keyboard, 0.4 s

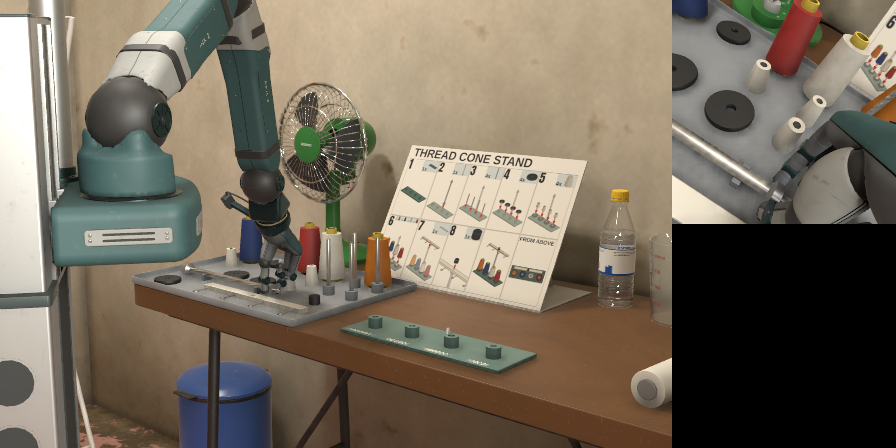R -126 470 1827, -29 96 1, 68 19 71, 8, tips 15 31 124, 15 63 125, 6 43 73. Base. Camera 1233, 0 19 98, 100 0 0

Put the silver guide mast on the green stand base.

> a1 r23 w2 i1 l1 x8 middle 0 0 -3
